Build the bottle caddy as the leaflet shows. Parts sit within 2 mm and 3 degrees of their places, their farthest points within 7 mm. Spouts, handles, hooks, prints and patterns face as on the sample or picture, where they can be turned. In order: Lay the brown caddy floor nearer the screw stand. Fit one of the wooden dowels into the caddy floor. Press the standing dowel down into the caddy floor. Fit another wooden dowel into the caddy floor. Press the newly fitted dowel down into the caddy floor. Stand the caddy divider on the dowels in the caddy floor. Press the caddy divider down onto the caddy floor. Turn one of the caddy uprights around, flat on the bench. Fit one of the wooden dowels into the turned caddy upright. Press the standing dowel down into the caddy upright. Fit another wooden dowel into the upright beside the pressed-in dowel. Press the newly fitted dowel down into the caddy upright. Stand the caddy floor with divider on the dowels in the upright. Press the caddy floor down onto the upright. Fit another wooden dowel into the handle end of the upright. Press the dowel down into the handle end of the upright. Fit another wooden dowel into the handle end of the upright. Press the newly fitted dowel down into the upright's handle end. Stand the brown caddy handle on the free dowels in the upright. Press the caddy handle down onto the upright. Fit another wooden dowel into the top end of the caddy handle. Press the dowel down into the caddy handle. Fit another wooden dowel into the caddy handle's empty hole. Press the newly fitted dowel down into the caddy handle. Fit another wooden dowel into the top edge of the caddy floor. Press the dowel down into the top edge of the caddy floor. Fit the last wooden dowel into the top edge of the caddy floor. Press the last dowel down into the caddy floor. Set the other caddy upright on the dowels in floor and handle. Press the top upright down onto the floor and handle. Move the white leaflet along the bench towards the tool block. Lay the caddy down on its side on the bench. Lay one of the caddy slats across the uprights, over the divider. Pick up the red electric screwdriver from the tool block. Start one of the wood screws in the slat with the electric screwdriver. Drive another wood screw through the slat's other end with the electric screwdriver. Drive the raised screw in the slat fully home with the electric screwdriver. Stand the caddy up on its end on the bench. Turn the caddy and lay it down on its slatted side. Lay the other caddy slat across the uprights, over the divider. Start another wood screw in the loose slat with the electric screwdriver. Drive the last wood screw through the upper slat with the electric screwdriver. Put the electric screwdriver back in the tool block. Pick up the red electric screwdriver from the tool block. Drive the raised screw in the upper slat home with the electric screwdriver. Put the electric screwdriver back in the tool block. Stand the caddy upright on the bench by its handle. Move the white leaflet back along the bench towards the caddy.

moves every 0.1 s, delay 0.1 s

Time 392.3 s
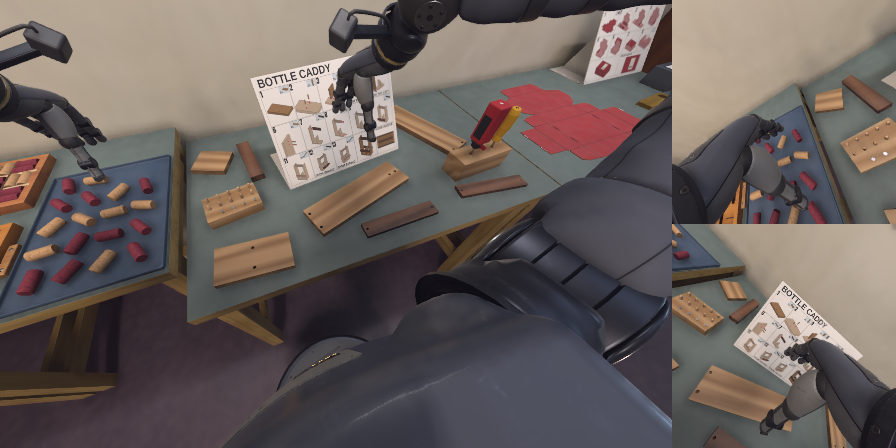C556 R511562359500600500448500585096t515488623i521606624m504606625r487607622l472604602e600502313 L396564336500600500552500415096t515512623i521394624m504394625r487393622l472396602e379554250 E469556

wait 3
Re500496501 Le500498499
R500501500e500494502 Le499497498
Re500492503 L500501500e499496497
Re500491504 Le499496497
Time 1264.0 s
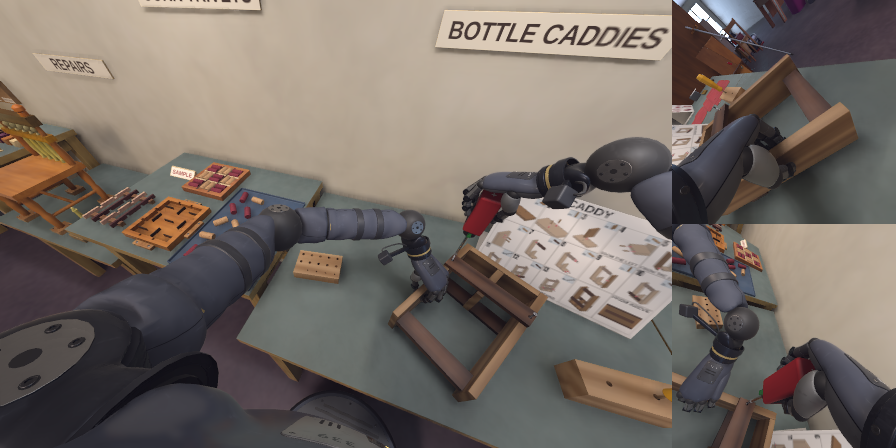C547 R582588344497600506446494584032t494522621i522565624m506573625r488570622l473568609e632556252 L562648326504600503439500579013t515468624i521441626m504440626r487440622l472441609e473584331 E520547

hold
R500499500 Ll501501500
R500500500
hold
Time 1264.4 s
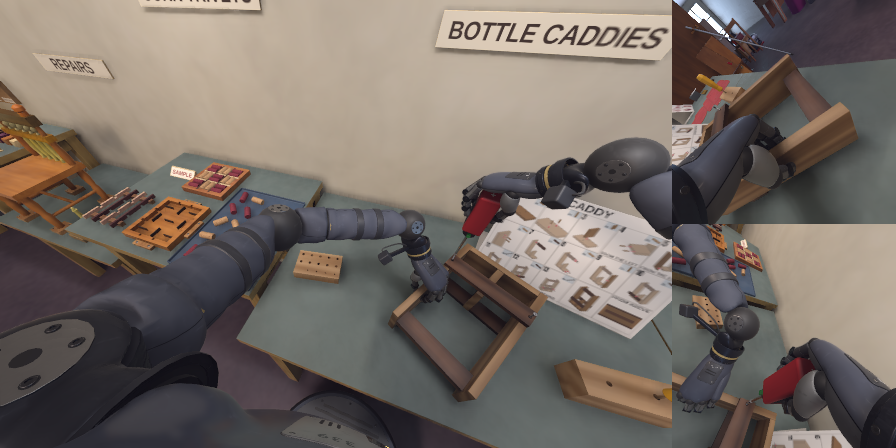C547 R582589344497600506446494584032t494522621i522565624m506573625r488570622l473568609e632556252 L562648326504600503438500579013t515468624i521441626m504440626r487440622l473440609e473584331 E520547

R499499500
hold
hold
R500500500
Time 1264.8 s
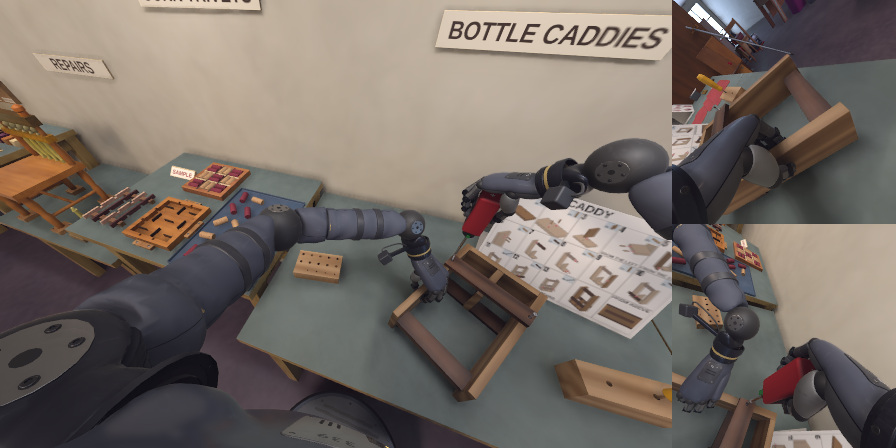C547 R582589344497600506446494584032t494522621i522565624m506573625r488570622l473568609e632556252 L562648326504600503438500579013t515468624i521441626m504440626r487440622l473440610e473584331 E520547

R501501500
R503501500 Lm500505498l499501499
R503500500
R502499500
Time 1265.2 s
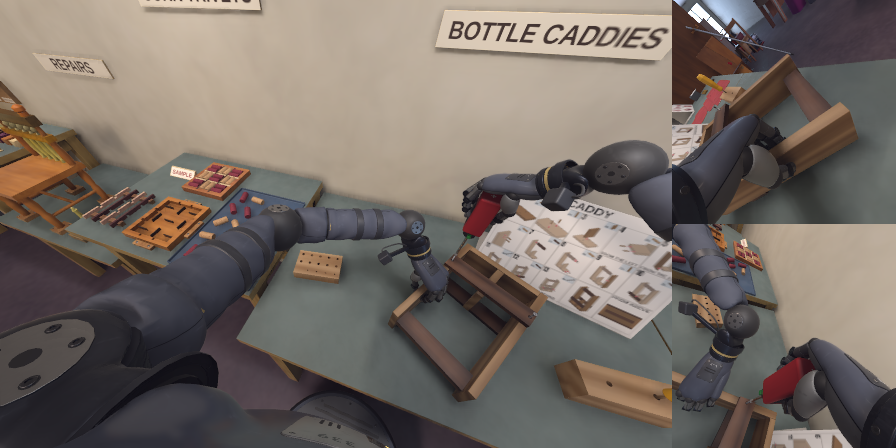C547 R583590344497600506446494584032t494522621i522565624m506573625r488570622l473568609e633557252 L562648326504600503438500579013t515468624i521441626m504440626r487440622l472440609e473584331 E520547

hold
Rr501499500
hold
hold
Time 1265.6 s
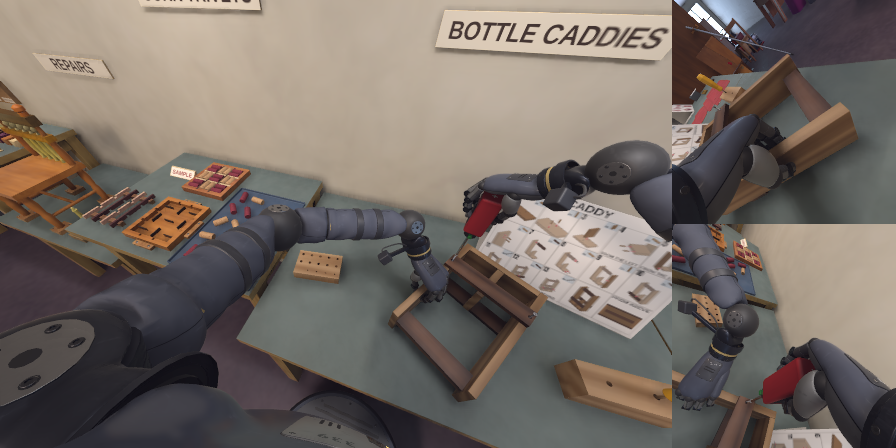C547 R584590344497600506446494584032t494522621i522565624m506573625r488571622l473568609e633557252 L562648326504600503438500579013t515468624i521441626m504440626r487440622l472440609e473584331 E520547

hold
hold
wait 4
R500499501
R501499503
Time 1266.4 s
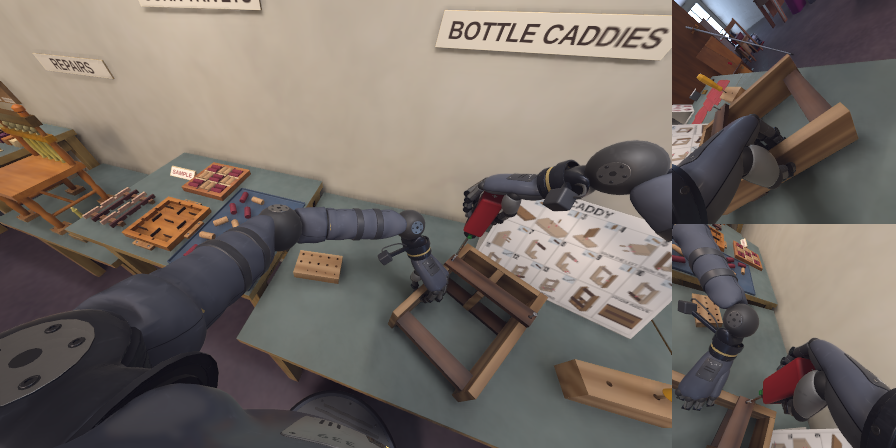C547 R584590344497600506446494584032t494522621i522565624m506573625r488571622l473568609e633557252 L562648326504600503438500579013t515468624i521441626m504440626r487440622l472440609e473584331 E520547

hold
R500498501
Ll501501500
hold
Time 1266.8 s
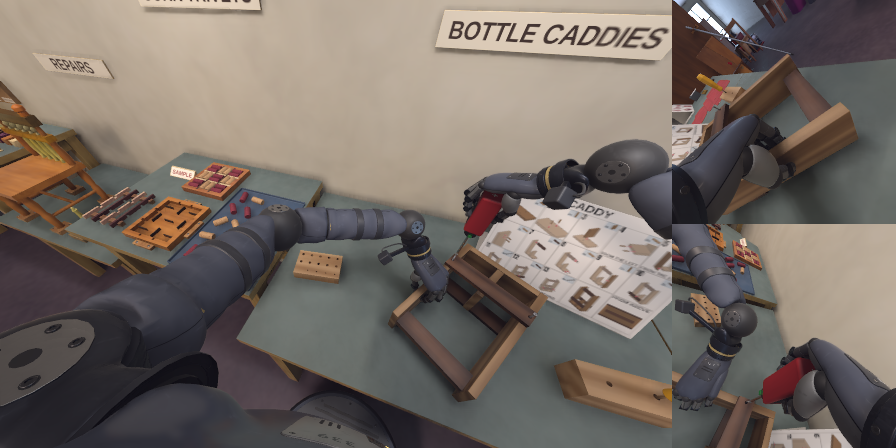C547 R584590345497600506446494584032t494522621i522565624m506573625r488571622l473568609e632557252 L562648326504600503438500579013t515468624i521441626m504440626r487440622l472440609e473584331 E520547

R498499499
R497499498
hold
hold
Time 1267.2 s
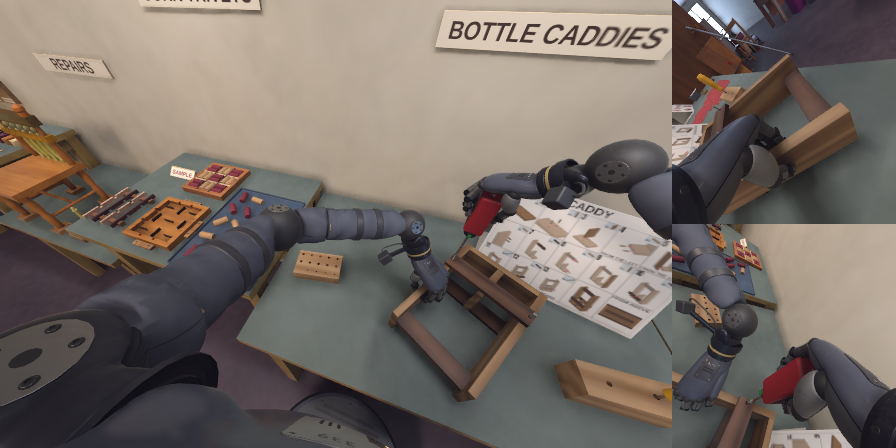C547 R584590345497600506446494584032t494522621i522565624m506573625r488571622l473568609e632557252 L562648326504600503438500579013t515468624i521441626m504440626r487440622l472440609e473584331 E520547

hold
hold
hold
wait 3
R499499499
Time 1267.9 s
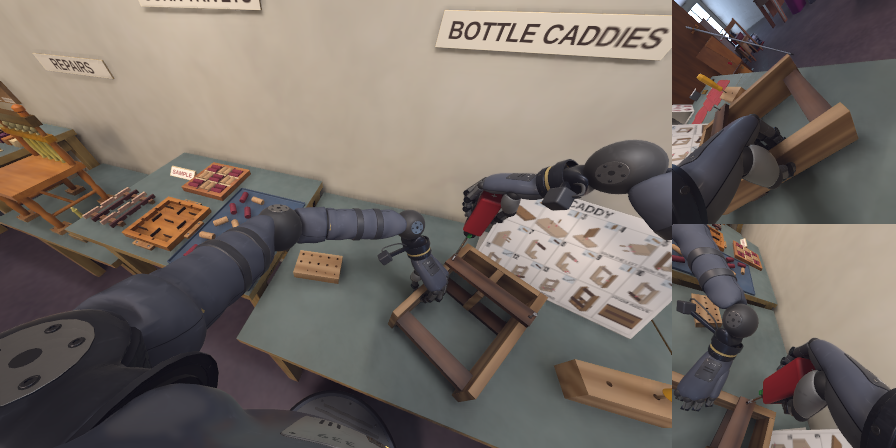C547 R584590345497600506446494584032t494522621i522565624m506573625r488571622l473568609e632557252 L562648326504600503438500579013t515468624i521441626m504440626r487440622l472440609e473584331 E520547

R499500499
R500501499
R500502499
hold
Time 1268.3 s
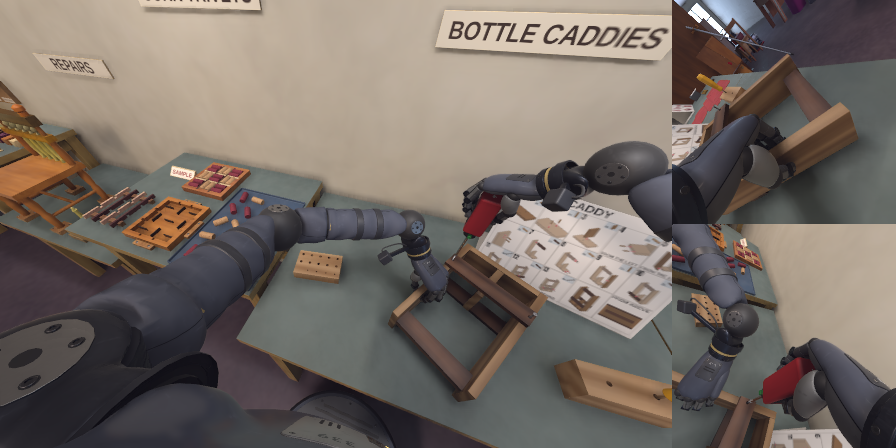C547 R584590345497600506446493584032t494522621i522565624m506573625r488571622l473568609e633557252 L562648326504600503438500579013t515468624i521441626m504440626r487440622l472440609e473584331 E520547

R500502500
hold
hold
Li500510496r501503499l499500500
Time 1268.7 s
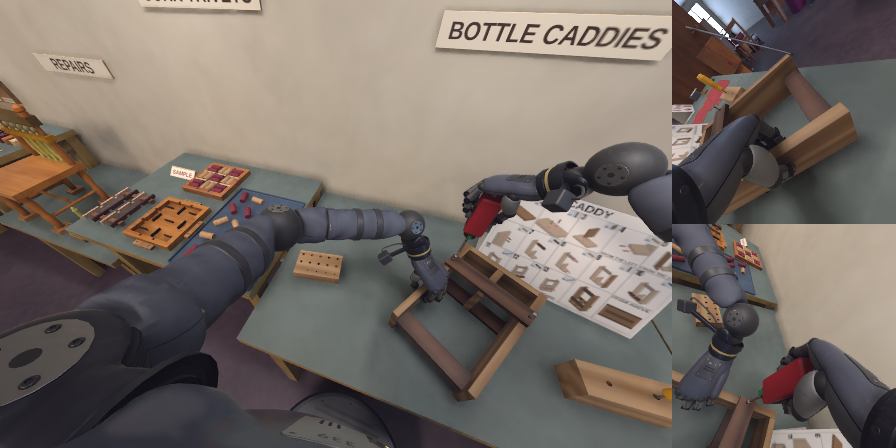C547 R584590345497600506446493584032t494522621i522565624m506573625r488571622l473568609e633557252 L562648326504600503438500579013t515468624i521441626m504440626r487440622l472440609e473584331 E520547

hold
hold
hold
R500500501 Lr500502499l501501500
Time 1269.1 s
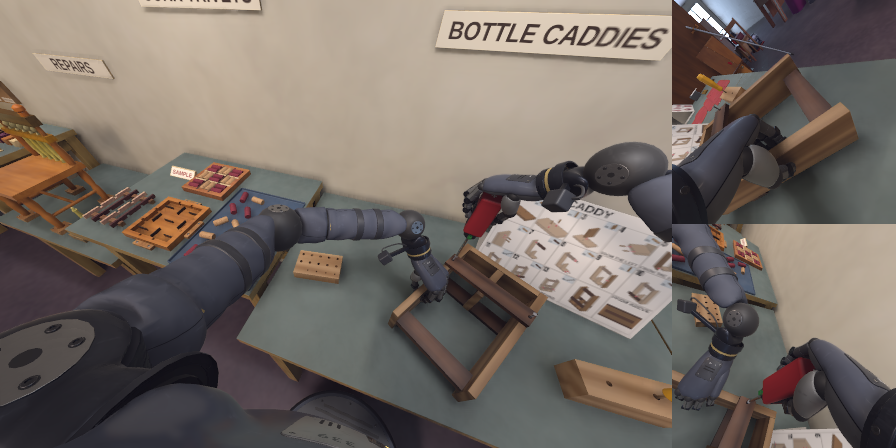C547 R584590345497600506446494584032t494522621i522565624m506573625r488571622l473568609e633557252 L562648326504600503438500579013t515468624i522441625m504440626r488440621l471439609e473584331 E520547

R500499502
hold
hold
hold
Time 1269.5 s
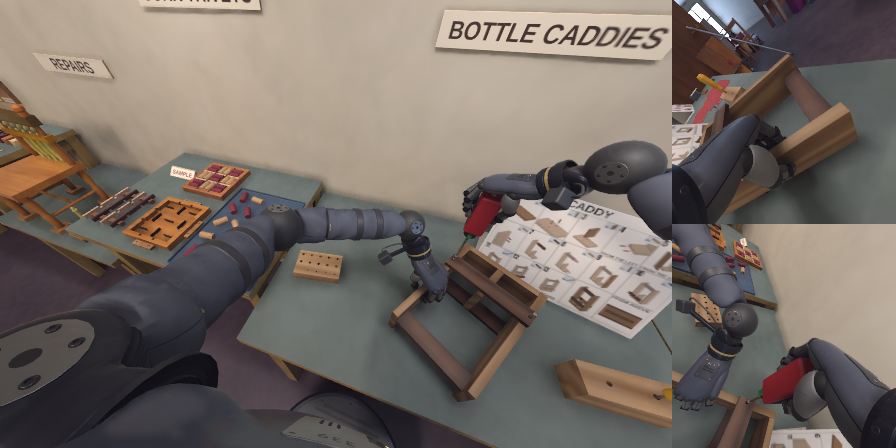C547 R584590345497600506446494584032t494522621i522565624m506573625r488571622l473568609e632557252 L562648326504600503438500579013t515468624i522441625m504440626r488440621l472440609e473584331 E520547

hold
hold
hold
hold
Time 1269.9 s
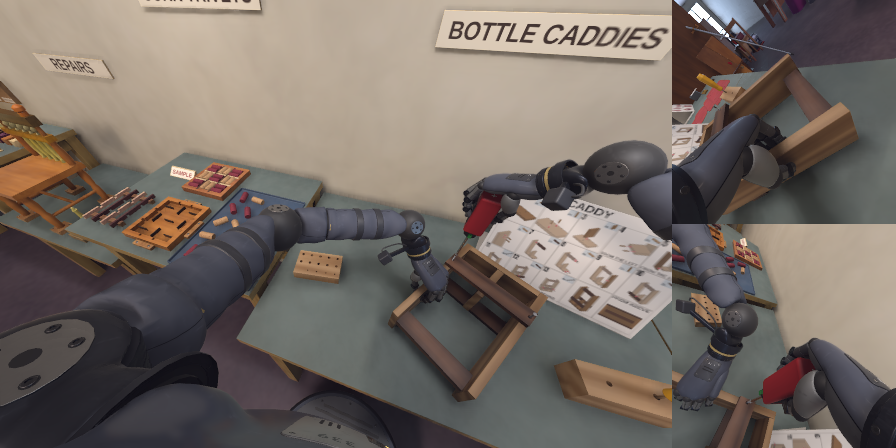C547 R584590345497600506446494584032t494522621i522565624m506573625r488571622l473568609e632557252 L562648326504600503438500579013t515468624i522441625m504440626r488439621l472440609e473584331 E520547

hold
hold
R500499499
R501498497
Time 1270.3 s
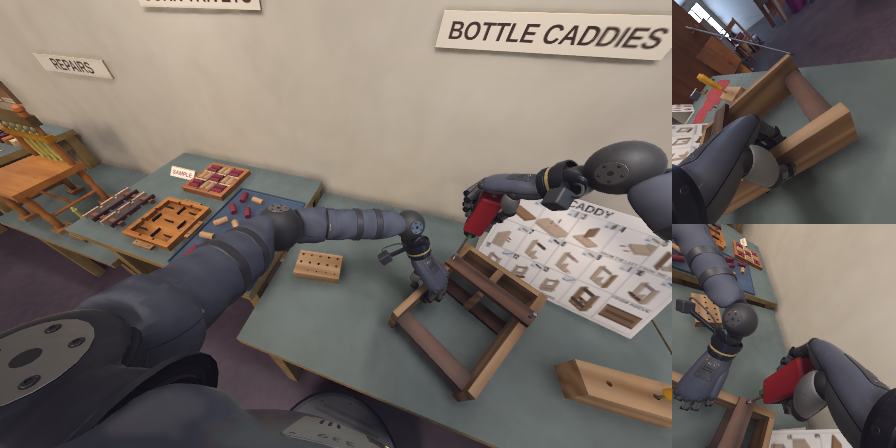C547 R584590345497600506446494584032t494522621i522565624m506573625r488571622l473568609e633557252 L562648326504600503438500579013t515468624i522441625m504440626r488439621l472440609e473584331 E520547

R501498496
R501498497
R500498498
hold
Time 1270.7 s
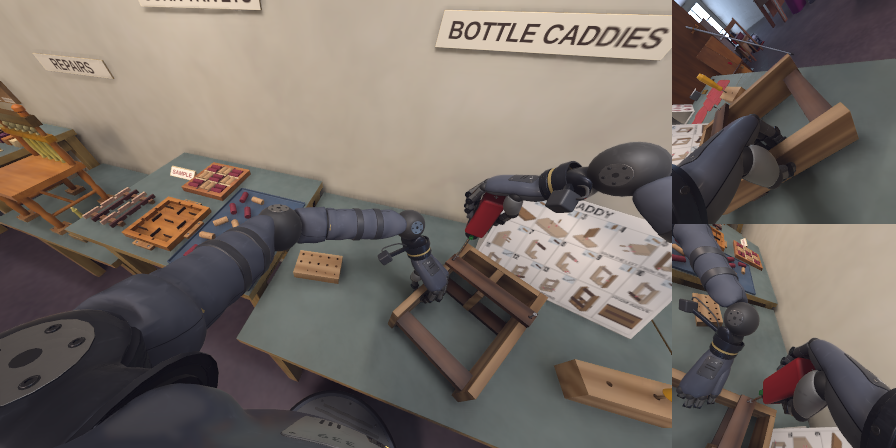C547 R584590344497600506446494584032t494522621i522565624m506573625r488571622l473568609e633557251 L562648326504600503438500579013t515468624i522441625m504440626r488440621l472440609e473584331 E520547

Rt515533491r500498499
hold
R498498501
R497498503
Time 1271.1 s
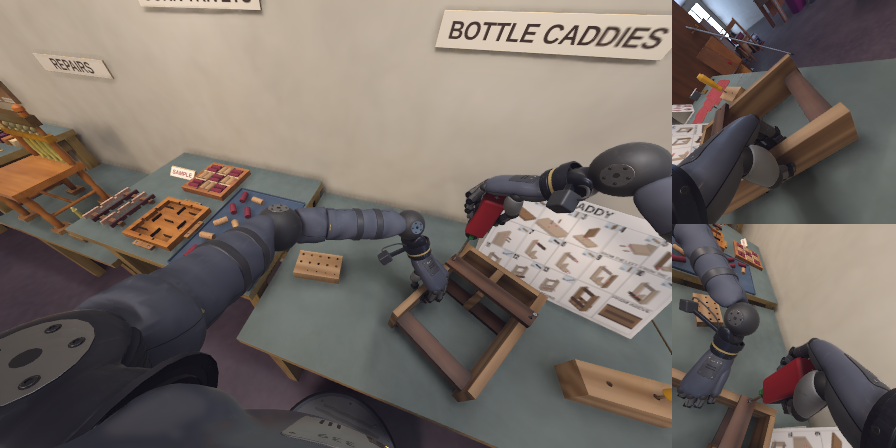C547 R584590344497600506446494584032t495522621i522565624m506573625r488571622l473568609e633557251 L562648326504600503438500579013t515468624i522441625m504440626r488440621l472440609e473584331 E520547

hold
R499499501
hold
hold
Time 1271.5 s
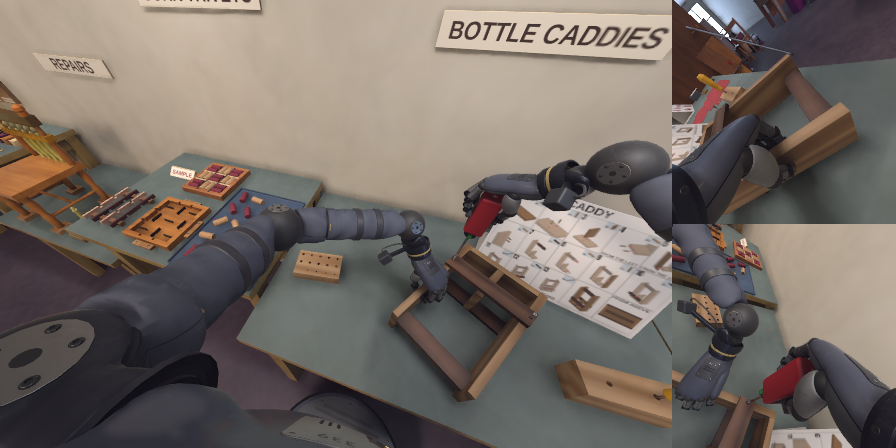C547 R584590344497600506446494584032t495522621i522565624m506573625r488571622l473568609e633557252 L562648326504600503438500579013t515468624i522441625m504440626r488439621l472440609e473584331 E520547

hold
hold
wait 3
R499499499
hold
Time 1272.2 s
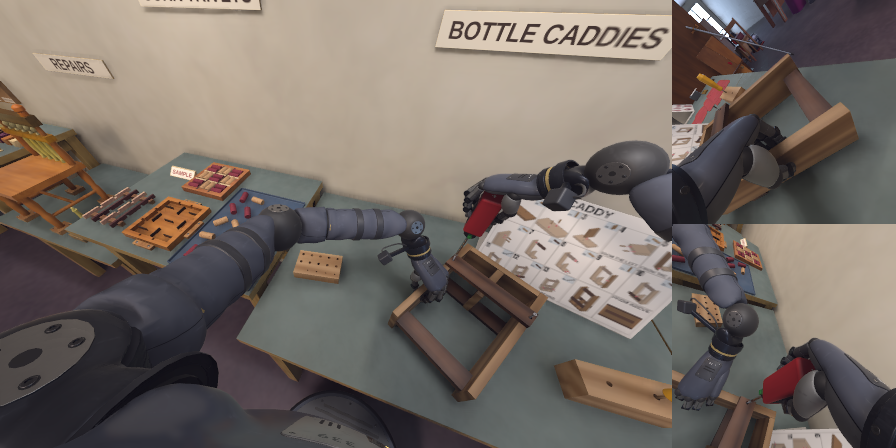C547 R584590344497600506446494584032t495522621i522565624m506573625r488571622l473568609e633557252 L562648326504600503438500579013t515468624i522441625m504440626r488439621l472440609e473584331 E520547

R500500499t513533491r500499500
R500500500
R500500500
R499500500
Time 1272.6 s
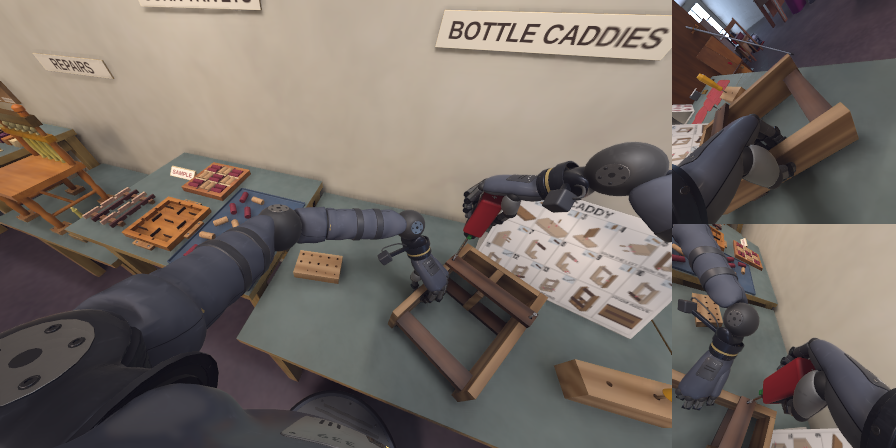C547 R584590344497600506446494584032t495522621i522565624m506573625r488571622l473568609e633557252 L562648326504600503438500579013t515468624i522441625m504440626r488440621l472440609e473584331 E520547

hold
hold
hold
hold
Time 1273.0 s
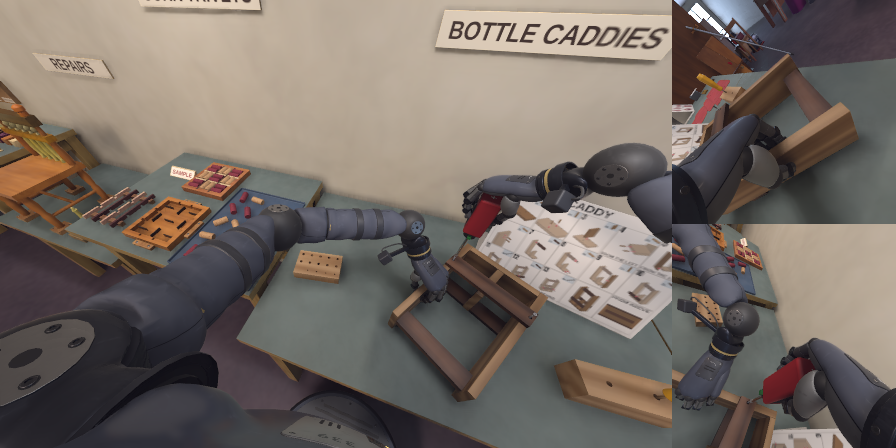C547 R584590344497600506446494584032t495522621i522565624m506573625r488571622l473568609e633557252 L562648326504600503438500579013t515468624i522441625m504440626r488439621l472440609e473584331 E520547

hold
hold
R500500499
hold
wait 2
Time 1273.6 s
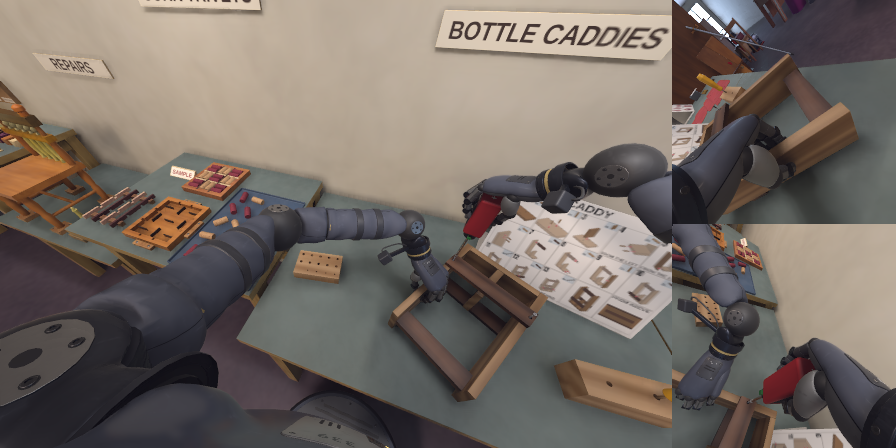C547 R584591344497600506446493584032t494522621i522565624m506573625r488571622l473568609e633558251 L562648326504600503438500579013t515468624i522441625m504440626r488439621l472440609e473584331 E520547

hold
hold
R499500500
hold
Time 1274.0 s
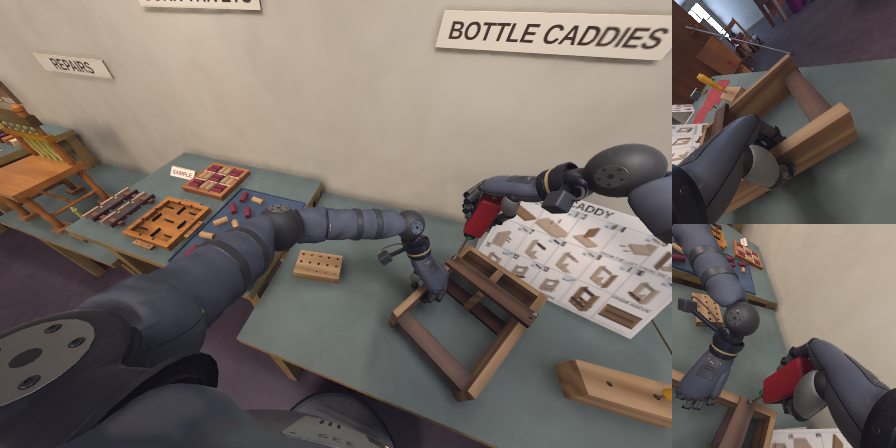C547 R584591344497600506446494584032t494522621i522565624m506573625r488571622l473568609e633558251 L562648326504600503438500579013t515468624i522441625m504440626r488439621l472440609e473584331 E520547

hold
R499502500
R499503500
Lt503483494m500506497
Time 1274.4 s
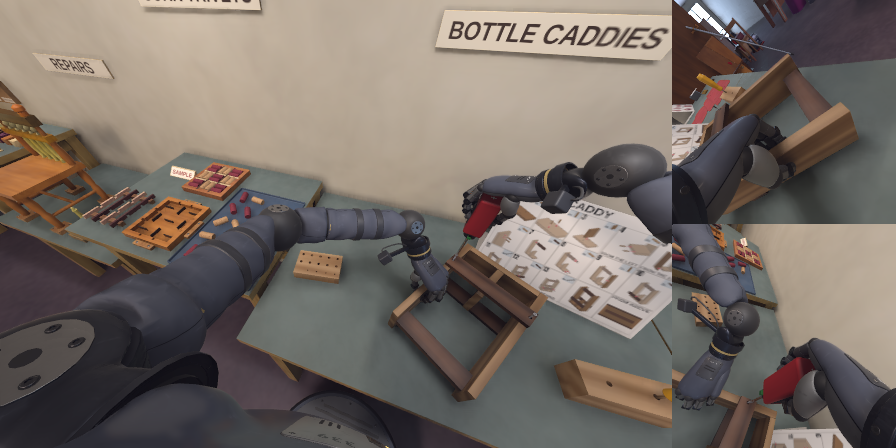C547 R584591344497600506446493584032t494522621i522565624m506573625r488571622l473568609e633558252 L562648326504600503438500579013t515468624i522441625m504440626r488439621l472440609e473584331 E520547

R500504500
R500505500
hold
hold
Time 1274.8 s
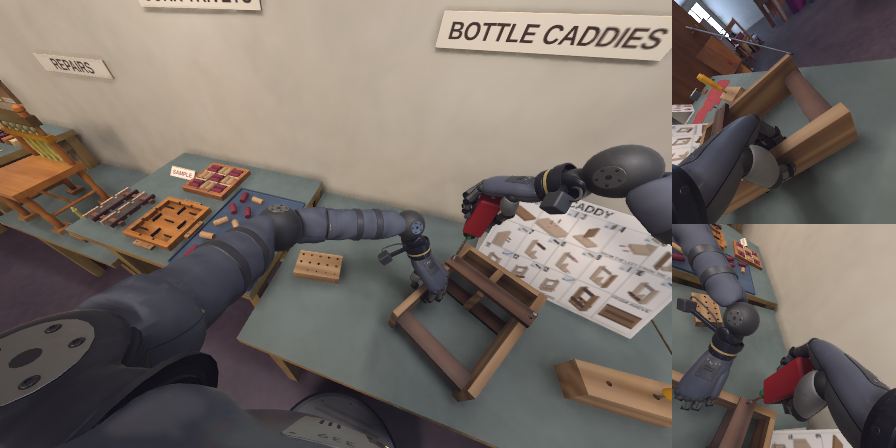C547 R584591345497600506446493584032t494523621i522565624m506573625r488571622l473568609e633558252 L562648327504600503438500579013t515468624i522441625m504440625r488440621l472440609e473584331 E520547

hold
R501506499
hold
hold
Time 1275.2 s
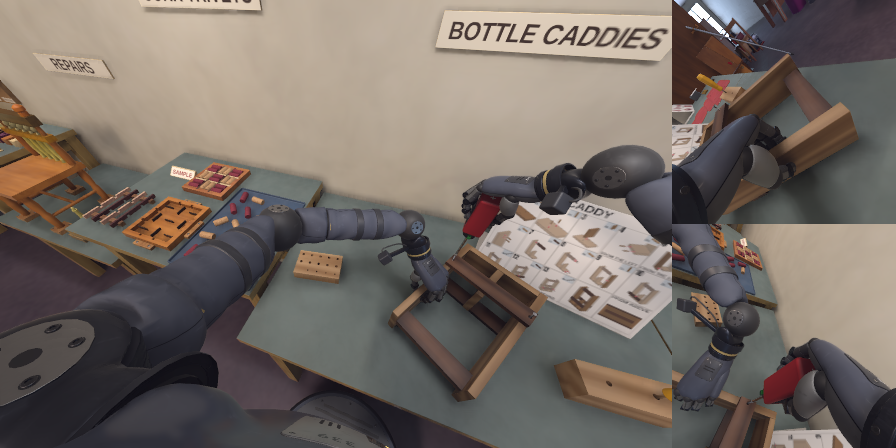C547 R584591345497600507446493584032t493523621i522565624m506573625r488571622l473568609e633558251 L562648326504600503438500579013t515468624i522441625m504440625r488440621l472440609e473584331 E520547

R500506500
hold
R500507500t516532492
hold
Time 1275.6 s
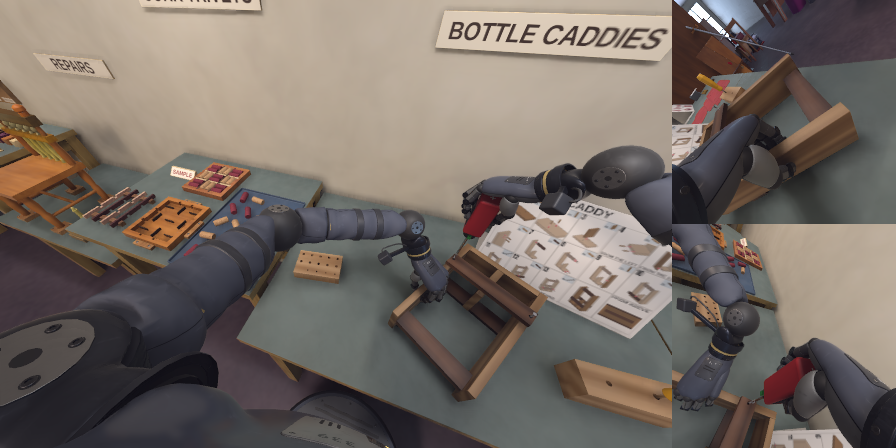C547 R584591345497600507446493584031t493523620i522565624m506573625r488571622l473568609e633558252 L562648327504600503438500579013t515469624i522441625m504440625r488440621l472440609e473584331 E520547

hold
hold
hold
hold
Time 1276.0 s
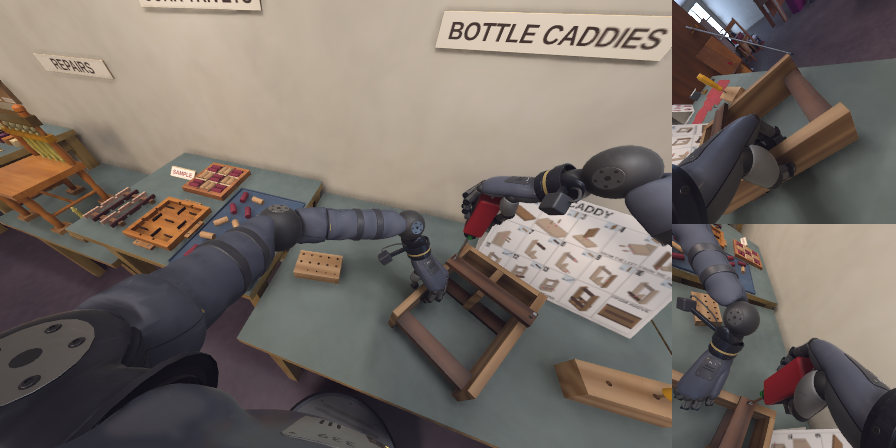C547 R584591345498600507446493584031t493523620i522565624m506573625r488571622l473568609e633558252 L562648327504600503438500579013t515469624i522441625m504440625r488440621l472440609e473584331 E520547

Rt518532493
hold
hold
hold
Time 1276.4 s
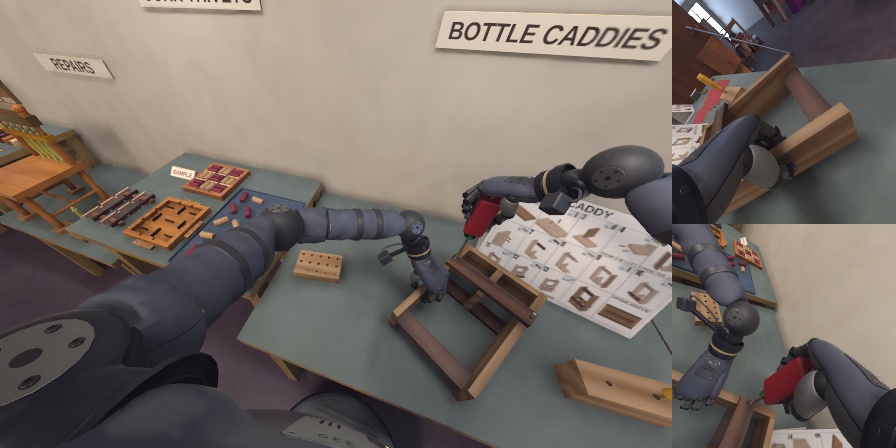C547 R584591345498600507446493584031t493523621i522565624m506573625r488571622l473568609e633558252 L562648327504600503438500579013t515469624i522441625m504440625r488440621l472440609e473584331 E520547

hold
hold
hold
hold
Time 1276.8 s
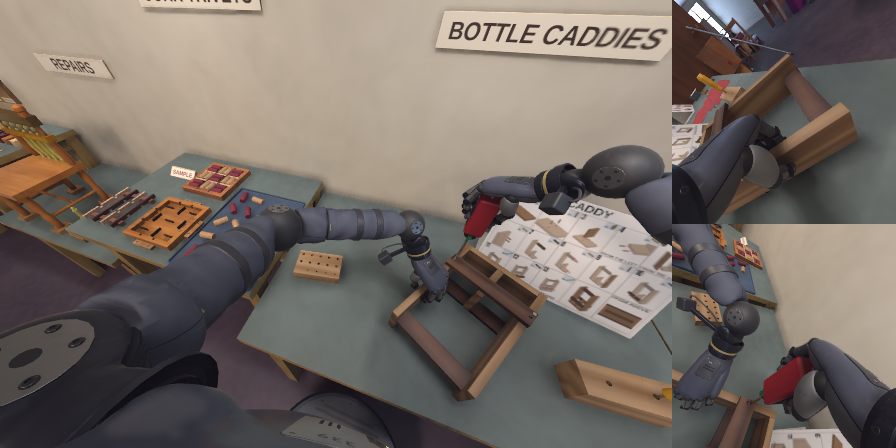C547 R584591345498600507446493584031t493523621i522565624m506573625r488571622l473568609e633558252 L562648327504600503438500579013t515469624i522441625m504440625r488440621l472440609e473584331 E520547

hold
hold
hold
hold
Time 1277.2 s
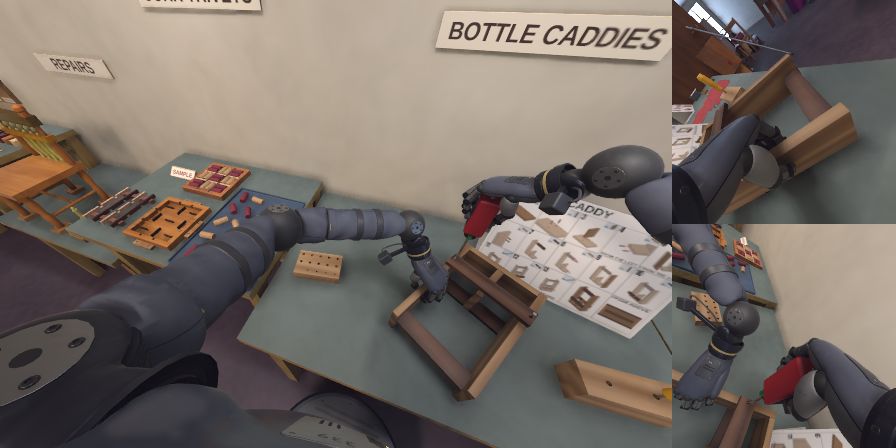C547 R584591345498600507446493584031t493523621i522565624m506573625r488571622l473568609e633558252 L562648327504600503438500579013t515469624i522441625m504440625r488440621l472440609e473584331 E520547

hold
Rt518532492
hold
hold
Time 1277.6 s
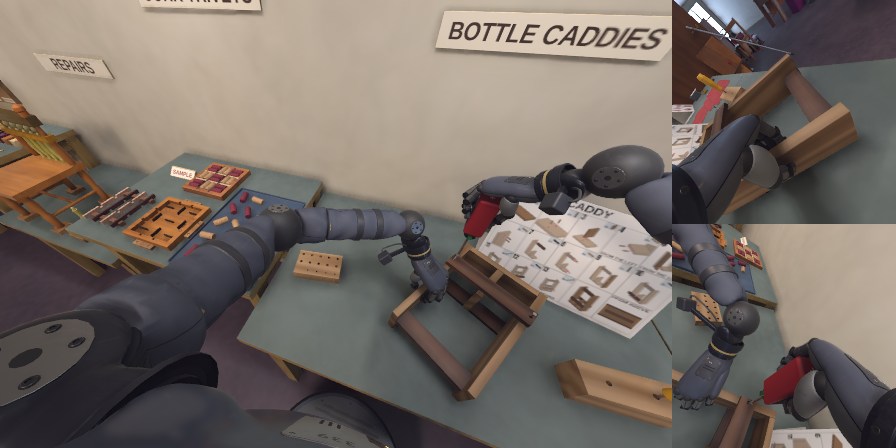C547 R584591345498600507446493584032t494523621i522565624m506573625r488571622l473568609e633558252 L562648327504600503438500579013t515469624i522441625m504440625r488440621l472440609e473584331 E520547

hold
hold
hold
hold
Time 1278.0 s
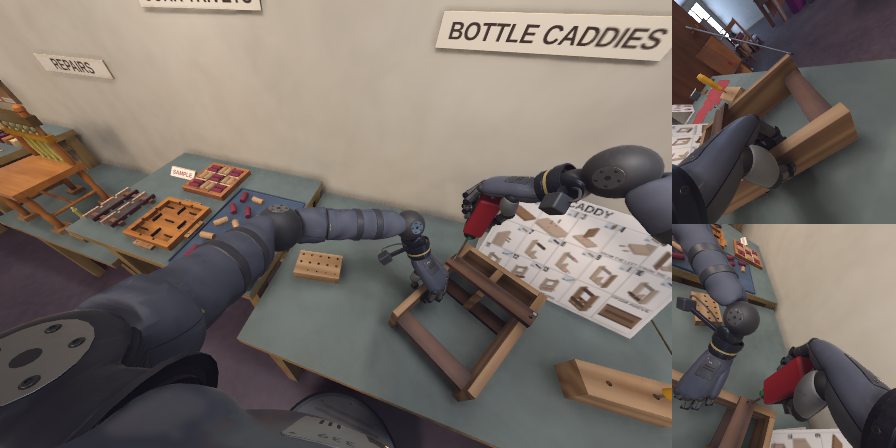C547 R584591345498600507446493584032t494523621i522565624m506573625r488571622l473568609e633558252 L562648327504600503438500579013t515469624i522441625m504440625r488440621l472440609e473584331 E520547

R499503499e501497498
R499499499
R499499500
R499499500
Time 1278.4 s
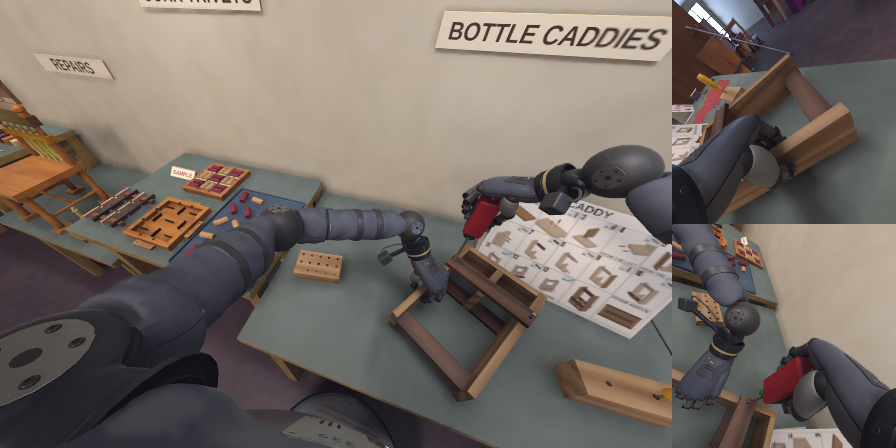C547 R584591344498600506446494584033t496522622i522566624m506573625r488571622l473568609e633557251 L562648326504600503438500579013t516469624i522441625m504440625r488440621l472440609e473584331 E520547

hold
R499499500500500500500
hold
hold
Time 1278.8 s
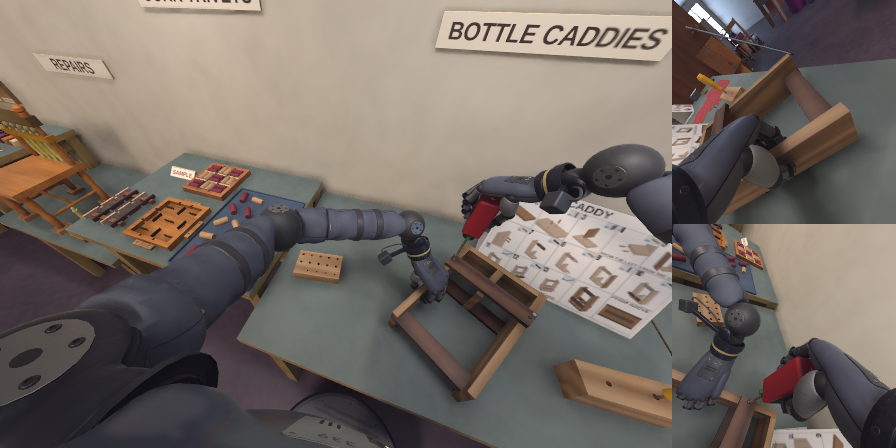C547 R583591344498600505446494584033t497522622i522566624m506573625r488570622l473568609e633557252 L562648326504600503438500579013t516469624i522441625m504440625r488440621l472440609e473584331 E520547

hold
Rt513533491
hold
hold
hold
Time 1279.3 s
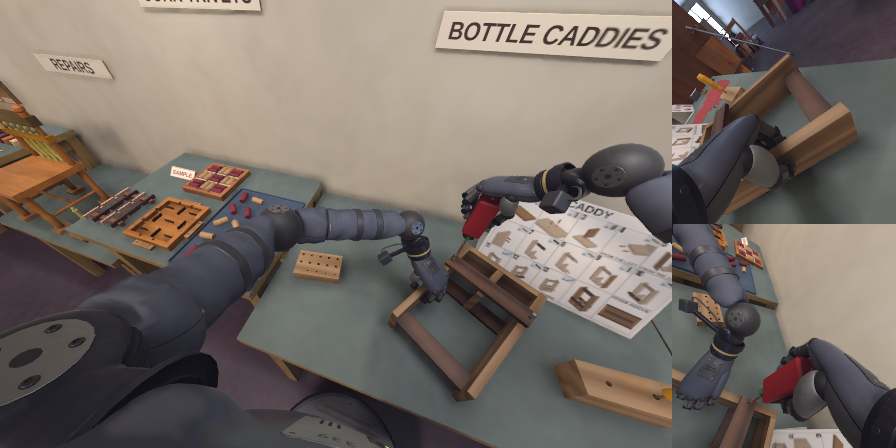C547 R583591344498600505446494584033t496522621i522566624m506573625r488571622l473568609e633557252 L562648326504600503438500579013t516469624i522441625m504440625r488440621l472440609e473584331 E520547

R500499500
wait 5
Rt512533491
hold
hold
hold
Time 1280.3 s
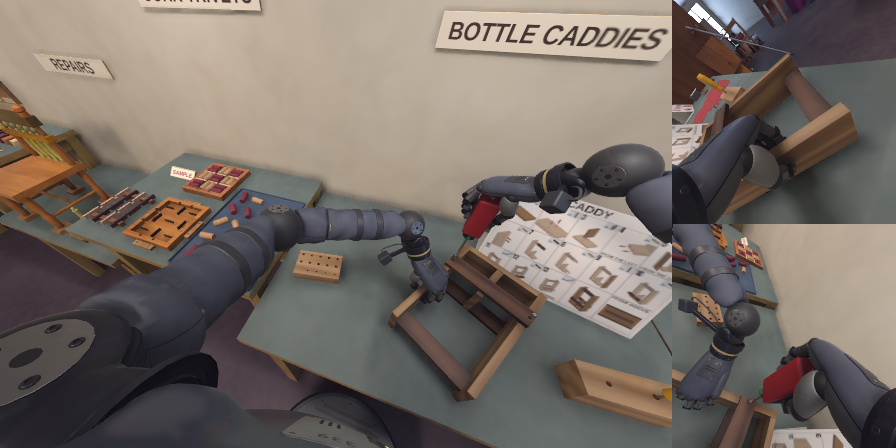C547 R583591344497600505446494584032t495522621i522566624m506573625r488571622l473568609e633557252 L562648326504600503438500579013t516469624i522441625m504440625r488440621l472440609e473584331 E520547

R499499501
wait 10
R500499500
hold
R500500500
R500501500t512532491r501498500
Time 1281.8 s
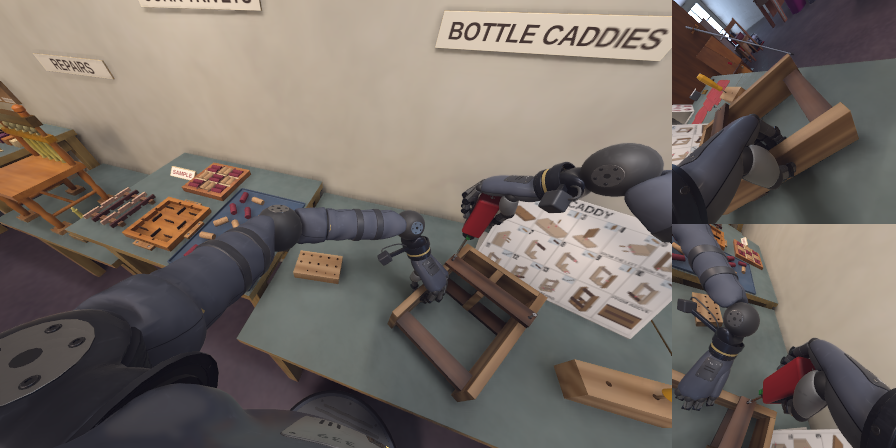C547 R583591345497600505446494584032t495522621i522566624m506573625r488571622l473568609e633557252 L562648326504600503438500579013t516469624i522441625m504440625r488440621l472440609e473584331 E520547

R500502500
R499503500
R499504500
hold
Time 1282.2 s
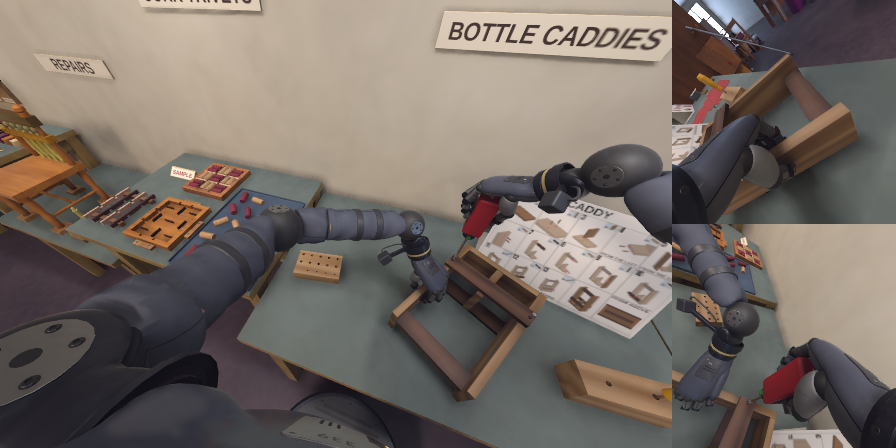C547 R583591345497600506446494584032t494523621i522565624m506573625r488571622l473568609e633557252 L562648326504600503438500579013t516469624i522441625m504440625r488440621l472440609e473584331 E520547

R500504500
hold
R500505499t516531493r501497499
hold
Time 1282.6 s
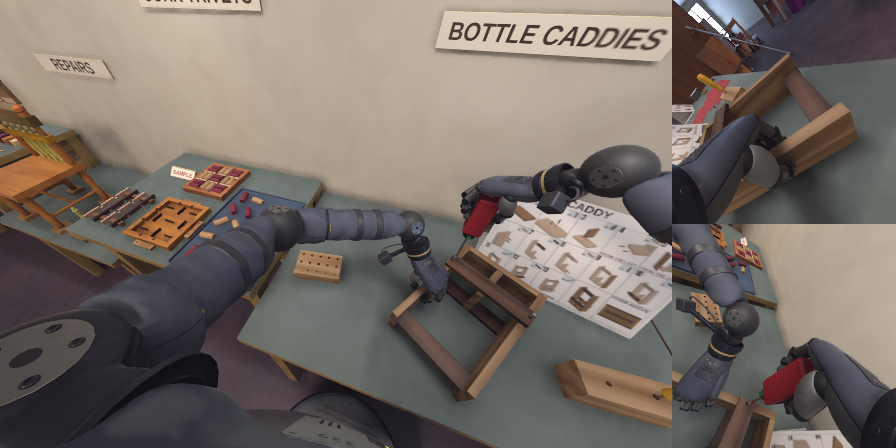C547 R583591345497600506446493584031t492523620i522564624m506573625r488571622l473568609e633557252 L562648326504600503438500579013t516469624i522441625m504440625r488440621l472440609e473584331 E520547

hold
R501505500
Rt518531493i499486495m498485495
R500506500
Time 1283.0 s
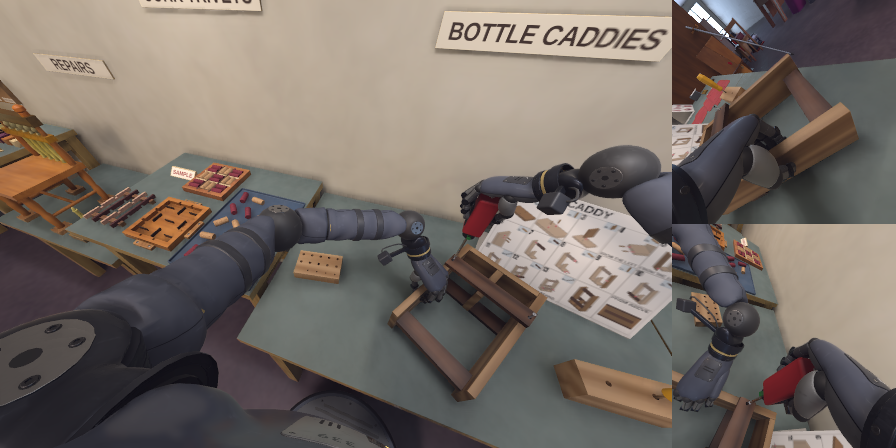C547 R583591345498600506446493584031t492523620i522564624m506573625r488571622l473568609e633557252 L562648326504600503438500579013t516469624i522441625m504440625r488440621l472440609e473584331 E520547

hold
R500506499
hold
hold
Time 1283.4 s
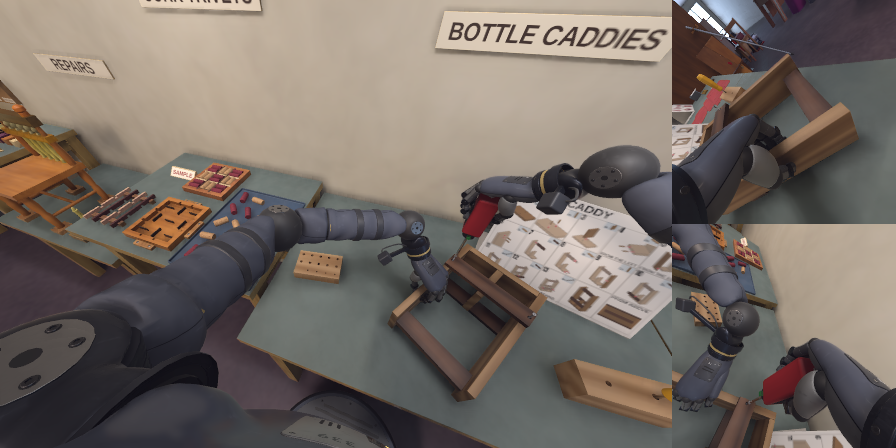C547 R583591345498600506446493584031t493523620i523564624m505573625r488571622l473568609e633557252 L562648327504600503438500579013t516469624i522441625m504440625r488440621l472440609e473584331 E520547

hold
hold
Rt518532492r500498499
hold
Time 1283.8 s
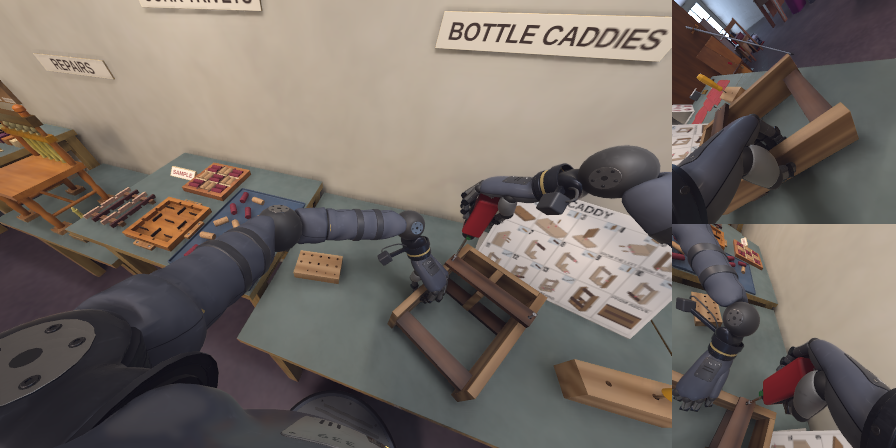C547 R583591345498600506446493584031t493523620i523564624m505573625r488571622l473568609e633557252 L562648326504600503438500579013t516469624i522441625m504440625r488440621l472440609e473584331 E520547

hold
R500506500
hold
hold
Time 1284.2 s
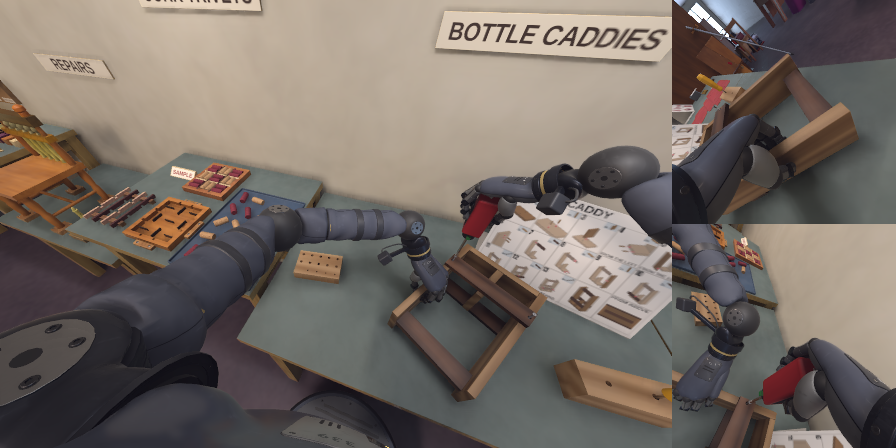C547 R583592345498600506446493584031t493523621i523564624m505573625r488571622l473568609e633557252 L562648327504600503438500579013t516469624i522441625m504440625r488440621l472440609e473584331 E520547

Rt519532492r500499500
hold
hold
hold
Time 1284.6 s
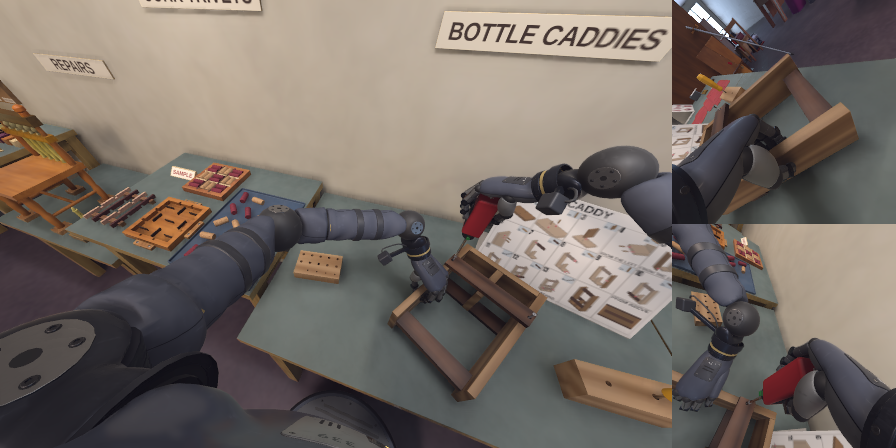C547 R583592345498600506446493584031t494523621i523565624m505573625r488571622l473568609e633557252 L562648327504600503438500579013t516469624i522441625m504440625r488440621l472440609e473584331 E520547

hold
hold
hold
hold
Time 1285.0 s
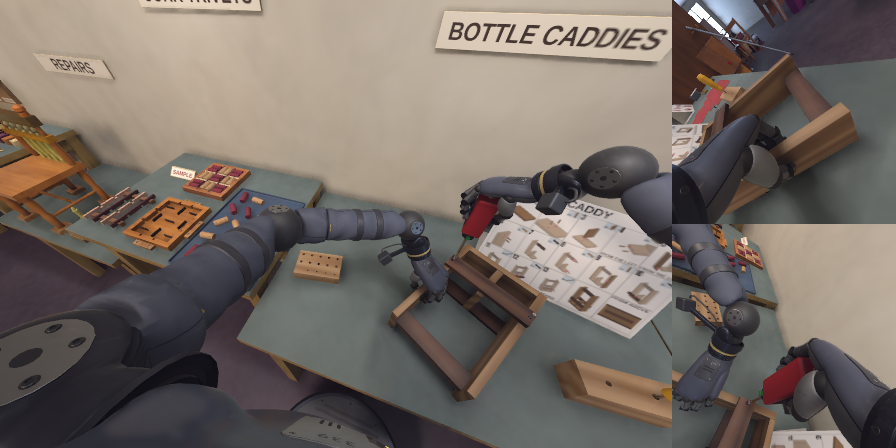C547 R583592345498600506446494584032t494523621i523565624m505573625r488571622l473568609e633557252 L562648326504600503438500579013t516469624i522441625m504440625r488440621l472440609e473584331 E520547

hold
hold
Li498510496m501505498r500501500l500502500
Rt520533492r500498500
